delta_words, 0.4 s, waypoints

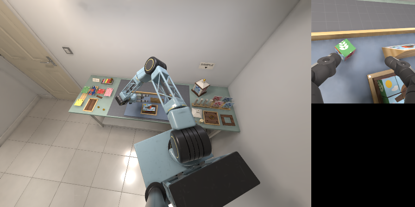R -195 1015 751, 43 65 63, 90 -21 -39, 85, tips 0 -55 176, 30 124 157, 0 53 178, -30 125 157. Base. Head -22 57. Camera 1153, 0 84 54, 100 0 0

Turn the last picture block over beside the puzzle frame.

R left 22 down 8 away 36 tipaway 5 cw 25 tipleft 8 open 1t500500500i500500500m500500500r500499500 B500500500
